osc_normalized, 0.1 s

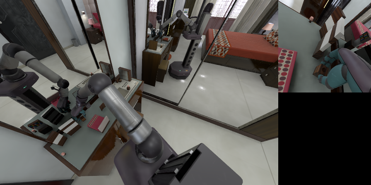R 577 265 56, 0 0 -100, -17 99 0, 23, tips 15 28 124, 24 66 125, 6 66 125, -10 40 61, -20 39 56. Base. Head -38 48. Camera 6 107 775, 53 -41 -75, -61 -79 0

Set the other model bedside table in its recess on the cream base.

[0.001, 0.001, 0.008, 0.000, 0.000, 0.000, 0.82, 0.000, 0.000, 0.000, 0.000, 0.000, 0.000, 0.000, 0.000, 0.000, 0.000, 0.000, 0.000, 0.000, 0.000, 0.000, 0.000, 0.000, 0.000, 0.000, 0.000]
